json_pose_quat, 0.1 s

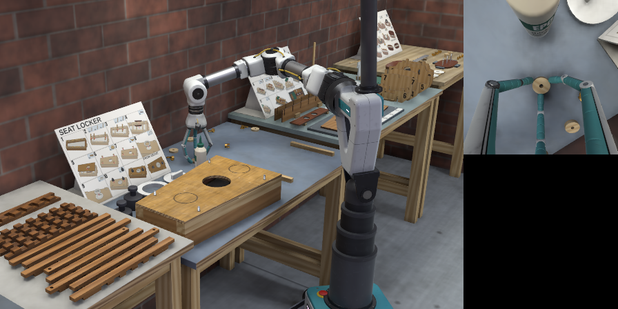R 530 -478 12, 0 0 -100, 86 -51 0, 38, tips 0 -25 200, 23 13 199, -22 12 200. Base. Camera 765 1832 971, -15 -91 -37, -99 16 1
{"arm": {"position": [0.530, -0.478, 0.012], "rotation": [0.002, 0.870, 0.493, -0.001], "gripper": 0.038, "thumb": [0.000, -0.025, 0.200], "index": [0.023, 0.013, 0.199], "middle": [-0.022, 0.012, 0.200]}, "base": [0.000, 0.000, 0.000]}

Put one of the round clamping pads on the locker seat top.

{"arm": {"position": [0.529, -0.478, 0.011], "gripper": 0.020, "thumb": [0.000, -0.020, 0.200], "index": [0.019, 0.011, 0.199], "middle": [-0.017, 0.009, 0.200]}}
